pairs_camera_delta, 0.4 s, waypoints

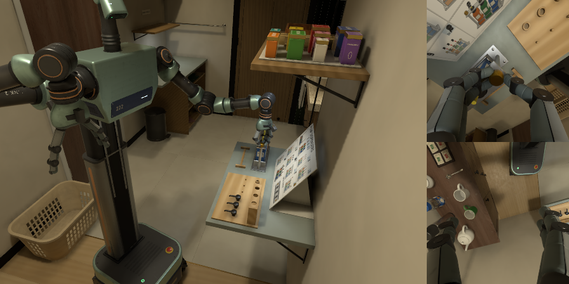R -343 30 707, -3 86 51, 50 -43 75, 126, tips 0 -75 146, 12 74 147, -12 74 147. L 250 8 1417, -2 86 51, -88 23 -42, 14, tips 0 16 145, 12 -15 146, -12 -15 146. Base. Camera 882, 3 -86 -51

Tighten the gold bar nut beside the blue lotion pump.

R: position x=+0 y=+0 z=+0 | L: position x=-1 y=+0 z=+3 rotation rx=-1.1 ry=+44.0 rz=+26.2 grip=-14 thumb thumb_x=+0 thumb_y=-13 thumb_z=-5 index index_x=+0 index_y=+11 index_z=-4 middle middle_x=+0 middle_y=+11 middle_z=-4 | base forward=+0 left=+0 turn_left=+0.0
